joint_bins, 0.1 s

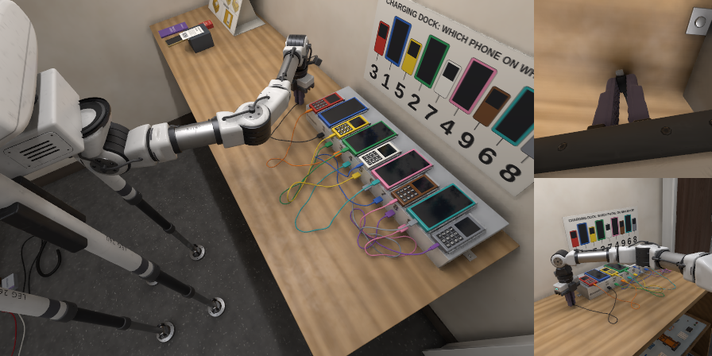R joints 19 84 -87 67 83 -91 30, 859 157 24, 0 0 -100, 30 -95 0, 11. Torso joints 604. Base. Camera 458 -583 737, 15 55 -82, 89 -44 -13

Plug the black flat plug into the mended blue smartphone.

134 133 130 139 133 124 137 0 126 128 128 128
